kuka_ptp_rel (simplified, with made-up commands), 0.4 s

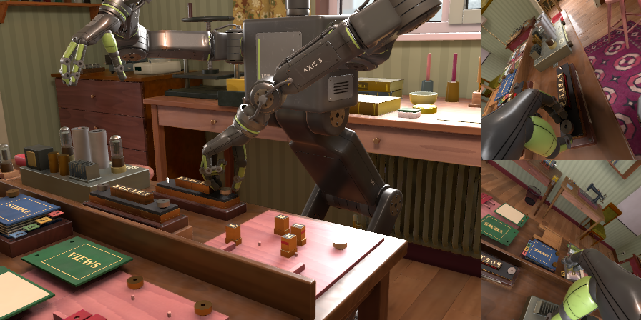R joints 93 28 -66 92 -119 97 -124, 562 -104 289, 0 0 -100, 100 0 0, 96, tips 15 -12 123, 21 106 124, 4 106 125, -13 107 122, -28 104 102. L joints 116 48 -139 118 98 -20 -8, 412 138 62, 0 0 -100, -41 91 0, 26, tips 15 -26 124, 23 -68 125, 6 -68 125, -10 -41 66, -21 -39 60. Torso joints 379. Base. Camera 1054 902 375, -65 -72 -25, -74 67 -3

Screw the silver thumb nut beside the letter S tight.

R: PTP_REL {A1 -0.12, A2 0.05, A3 -0.04, A4 0.10, A5 -0.07, A6 -0.07, A7 0.05}
L: PTP_REL {A1 -11.17, A2 6.34, A3 14.24, A4 7.60, A5 -41.09, A6 -16.82, A7 51.44}
L: GRIP(26.4)
SET_torso({t1 1.0})
